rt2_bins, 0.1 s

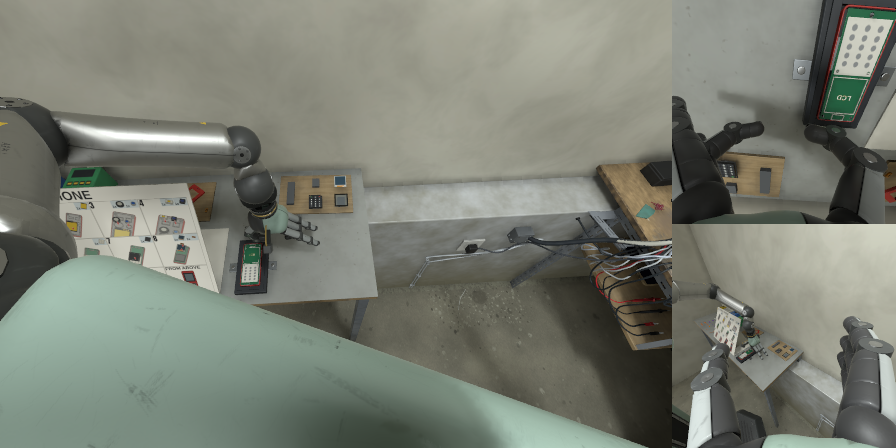R 401 -291 553, 42 90 -15, 91 -42 2, 126, tips 0 -75 145, 23 74 147, 0 74 147, -23 74 147. L 408 285 48, 1 -2 -100, -37 93 -2, 42, tips 0 31 129, 23 -102 129, 0 -29 130, -23 -98 134. Base. Head 19 60. Camera 117 21 752, 47 16 -87, 32 -95 0

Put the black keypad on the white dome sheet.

0 128 128 128 128 128 128 0 128 128 128 128 128 128 128 128 128 128 128 128 148 122 127 128 128 128 172 128 128 128 128 128 128 128 128 128 128 129 128 128 128 128 128 128
